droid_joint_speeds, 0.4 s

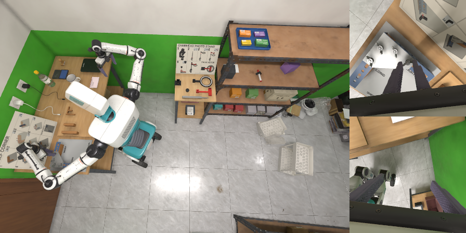R joints 147 71 -114 106 -64 114 -143, 349 -380 295, 0 0 -100, 0 -100 0, 128. L joints 80 66 -72 90 86 -99 97, 473 416 96, 0 0 -100, 96 -29 0, 27. Torso joints 284. Base. Camera -484 158 1425, 14 -32 -94, -91 -42 1

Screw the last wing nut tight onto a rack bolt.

[0.00, 0.00, 0.00, 0.00, 0.00, 0.00, 0.00, 0.00, -0.10, -0.01, 0.12, 0.01, -0.04, -0.03, 2.24, 0.79, 0.001, 0.000, 0.000, 0.000]
